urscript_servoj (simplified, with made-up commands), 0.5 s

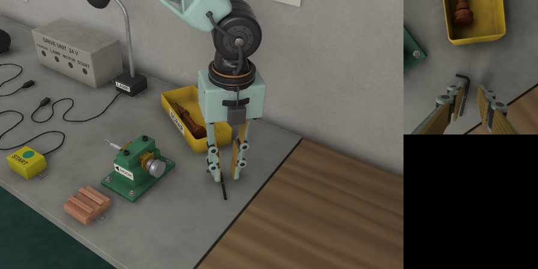R joints -40 63 67 0 49 84, 788 631 832, 0 0 -100, 69 72 0, 30. Torso joints 164. Camera 1135 34 1482, -45 64 -62, 82 58 1
servoj([-0.6945, 1.1062, 1.1753, -0.0011, 0.8607, 1.4612])
rq_move(211)
set_torso([0.164])

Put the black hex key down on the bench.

servoj([-0.6952, 1.0535, 1.1753, -0.0030, 0.9125, 1.4633])
rq_move(168)
